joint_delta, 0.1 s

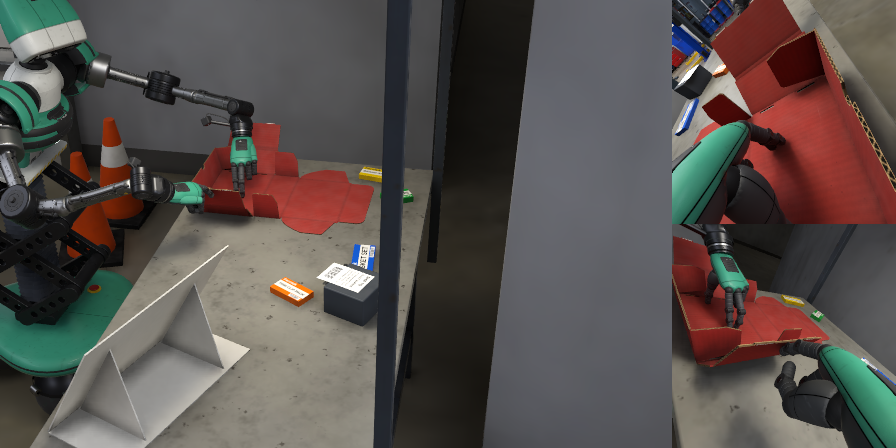R joints 58 47 -21 78 91 -74 -30, 622 -280 870, 1 33 -94, 74 63 23, 0, tips 32 78 95, 38 115 118, 5 40 64, -10 38 59, -22 38 54. L joints 83 17 -60 55 87 -68 -48, 661 23 795, 2 -3 -100, -26 96 -3, 96, tips 15 13 122, 23 -104 125, 6 -107 125, -10 -40 66, -21 -39 60. Torso joints 152. Base. Camera 1363 -2210 2071, -16 84 -52, 98 18 0

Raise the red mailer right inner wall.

R551477461546447488587500t500500500i497500501m500500501r500500500l500500500 L496485492468498498486492t500496502i501498500m500504502r500500500l501500500 T499 B500500500
